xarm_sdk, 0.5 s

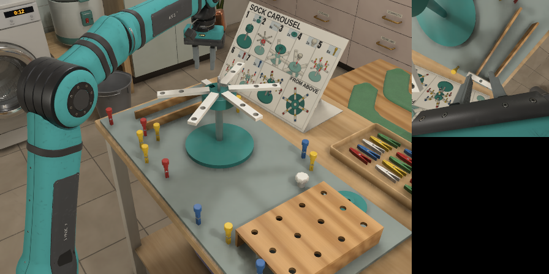R 601 521 181, -1 -1 -100, -88 47 0, 37. Camera 297 -625 807, 20 77 -61, 96 -27 -3
arm.set_servo_cartesian([600.5, 520.7, 180.8, -180.0, -0.8, -117.8])
arm.set_gripper_position(284)

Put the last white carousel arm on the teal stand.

arm.set_servo_cartesian([634.5, 623.9, 113.2, -180.1, 0.0, -76.7])
